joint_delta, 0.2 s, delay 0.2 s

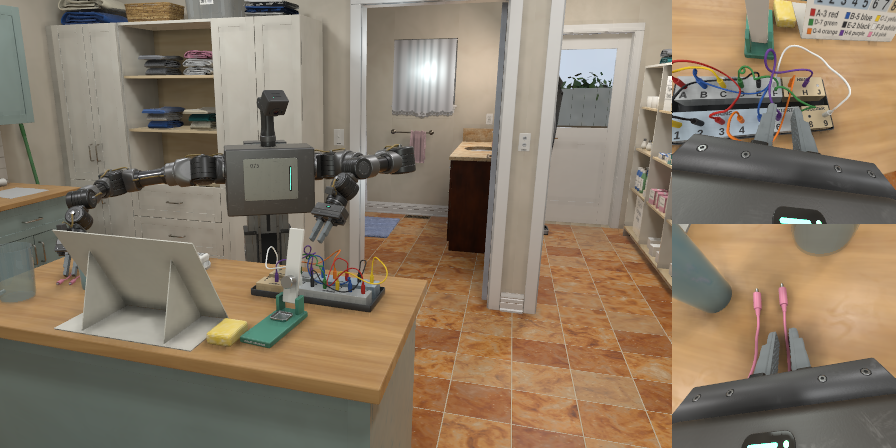R joints 112 112 -116 99 -44 -3 80, 377 -714 16, 67 -8 -74, -11 -99 0, 16. L joints 101 35 -97 102 -43 -7 109, 642 92 161, 49 -55 -68, -75 -67 1, 22. Torso joints 719. Base. Camera 2258 -196 631, -95 20 -25, 21 98 0

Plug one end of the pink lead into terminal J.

R500496495495503503500495 L500499500498500501500500
